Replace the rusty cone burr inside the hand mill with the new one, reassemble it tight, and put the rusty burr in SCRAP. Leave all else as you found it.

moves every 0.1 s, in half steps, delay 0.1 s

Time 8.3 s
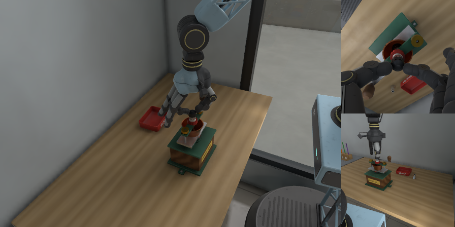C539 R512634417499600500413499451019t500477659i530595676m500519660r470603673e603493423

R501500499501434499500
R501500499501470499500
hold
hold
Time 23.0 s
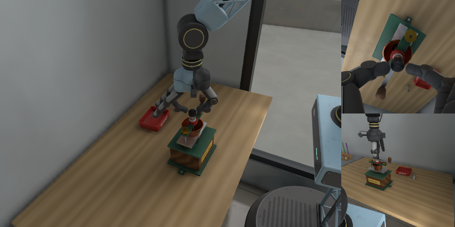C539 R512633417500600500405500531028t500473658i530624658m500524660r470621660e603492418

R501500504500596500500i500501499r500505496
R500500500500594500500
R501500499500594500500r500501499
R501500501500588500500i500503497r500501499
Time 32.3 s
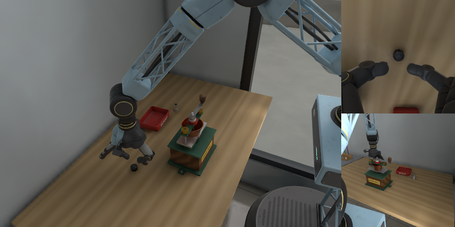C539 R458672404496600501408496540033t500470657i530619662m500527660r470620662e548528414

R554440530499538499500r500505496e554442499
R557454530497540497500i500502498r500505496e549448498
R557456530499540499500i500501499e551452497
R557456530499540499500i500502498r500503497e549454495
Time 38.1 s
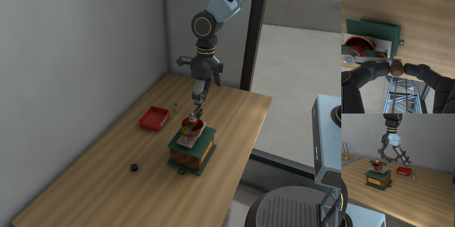C539 R523637440496600492538509592021t500475657i530620660m500519660r470620661e605491412

Ri500492506r500492506
Rt500504499i500492506m500493498r500492506
Ri500492505r500492505
Ri500492505r500492505
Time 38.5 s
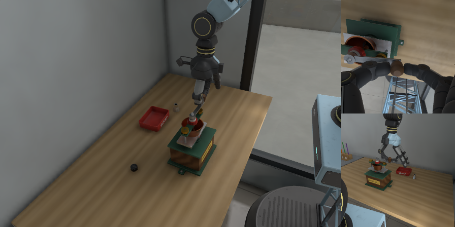C539 R523637440496600492538509592020t500475658i530610668m500518660r470610669e605491412

R500496500501500499500i500492505r500492505
R500492497508500497500i500492505r500492505
R499488496513500496500i500492504r500493504
R499484496514500494500
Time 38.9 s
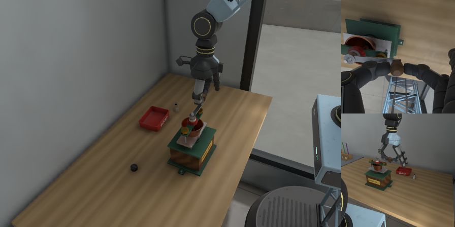C539 R523636440497600495538506592020t500475658i530602674m500518660r470601674e605490410

R499482499513500496500
R499478499510500496500i500497501r500498500
R500474500
R500472500r500498501
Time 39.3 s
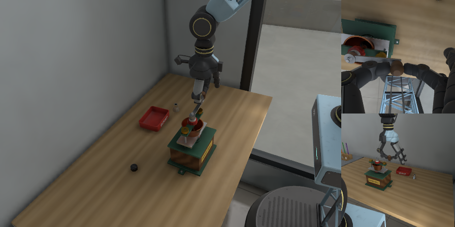C539 R523632439500600503539497592020t500475658i530596676m500518660r470597675e607489408

R500472500
R500472500
R494478509500502500500
R482492524500506500500
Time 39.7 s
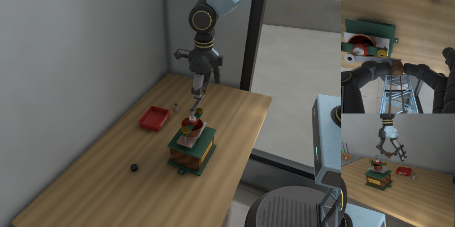C539 R523627439500600503539497592020t500475658i530595676m500518660r470596676e610489407

R469520540499512501500
R460552553499516501500
R458574557497516503500
R461586554499516501500
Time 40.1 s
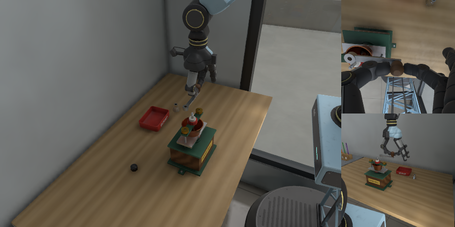C539 R516633448500600502546498589020t500475658i530595676m500518660r470596676e598493412

R465592547499514501500
R471598539499512501500
R476604533499510504500
R483606526500508503500
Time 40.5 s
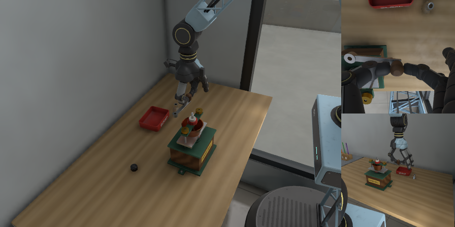C539 R509651457500600500554500584020t500475658i530595676m500518660r470596676e580502419

R487606519e433552540
R490606510500502503500e437554539
R494594506500502503500e447548532
R499574501
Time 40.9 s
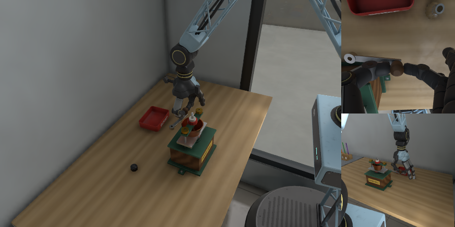C539 R507673460499600500557500582020t500475658i530595676m500518660r470596676e567513426

R499546499
hold
R501504501
hold
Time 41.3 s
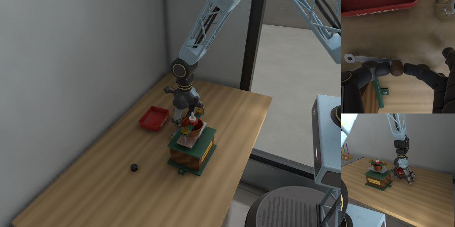C539 R507681460499600500557500582020t500475658i530595676m500518660r470596676e564516428

hold
R500506500499500501500
R501514499497500503500
R501516499
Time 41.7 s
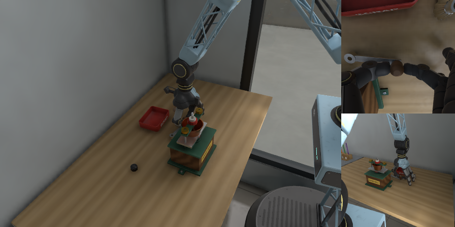C539 R507682460498600500557501582020t500475658i530595676m500518660r470596676e563517429

R500512500
hold
hold
hold
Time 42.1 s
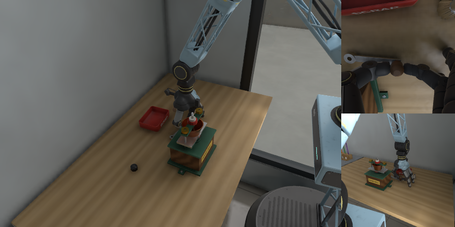C539 R507684460498600499557502582020t500475658i530595676m500518660r470596676e563518430

hold
Rt500502499m500497499
Rt500499500m500499500
Rm500501500
Rt500499500
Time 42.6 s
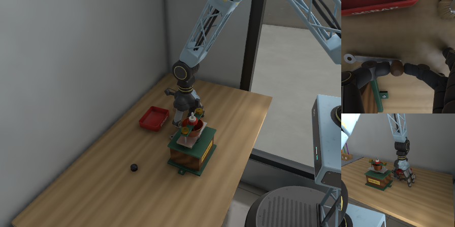C539 R507684460498600499557502582023t500474658i530595676m500520661r470596676e563518430

Rt500499500m500501500
Rt500499500m500501500
Rt500495500i500502499m500505500r500502499
R500496500t500495500i500515492m500508499r500513493
R500476500t500497500i500517491m500506499r500520488
R500452500i500516490r500517489
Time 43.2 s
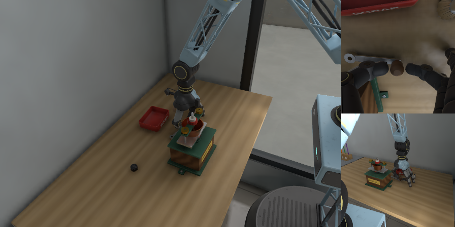C539 R507683460498600499557502582034t500469658i530606670m500526660r470607671e564517429

R501428499500498500500t500501500i500515489r500515489
R503414494499494499500i500513490r500511491
R503402486499484499500r500508493
R503396477501474499500t500501500i500505496
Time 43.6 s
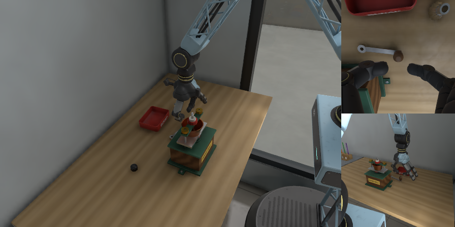C539 R507666459498600499553502585034t500470658i530622659m500527660r470622659e574508425

R502408469501466499500r500502498
R502424466501462499500
R502442466500460500500
R504450465500460500500r500501500
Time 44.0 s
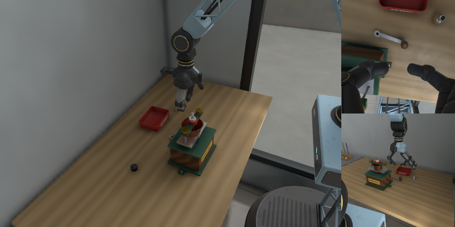C539 R508650453498600500530501595033t500471658i530624657m500527660r470624657e585500419

R507458465500460497500
R504462465500460497500
R502468466499462499500
R504470465500462500500
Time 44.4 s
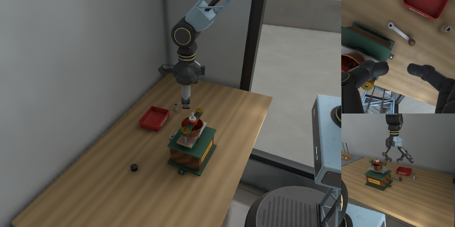C539 R508642445499600499503501600033t500471658i530624657m500527660r470625657e591496417

R505474466500460500500
R504474465500460500500
R502476466500462500500
R504480465501462499500
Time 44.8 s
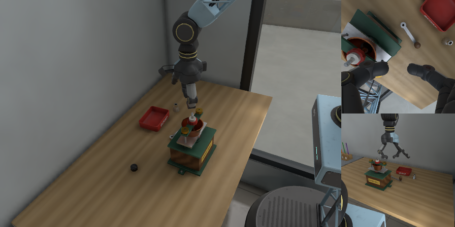C539 R509637438499600499475500597033t500471658i530624657m500527660r470625657e596494415

R504482465501460499500
R504482465499460499500
R505482466499462499500
R505482466500462500500
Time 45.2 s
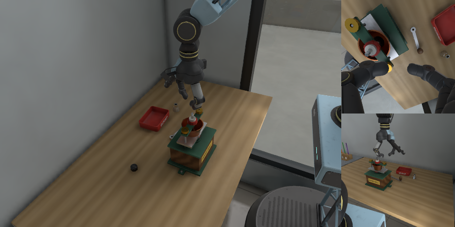C539 R510633430499600500447500585033t500471658i530624657m500527660r470625657e600493413

R504482465500460500500
R504480465500460500500
R502482466501462499500
R504484465501462499500
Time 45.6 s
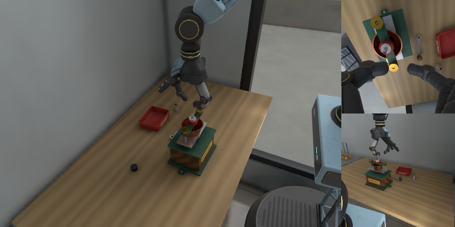C539 R511629424499600500428500569033t500471658i530624657m500527660r470625657e603491411

R504492465499462499500
R504508467499462499500
R503538477499474499500
R501560487500486500500
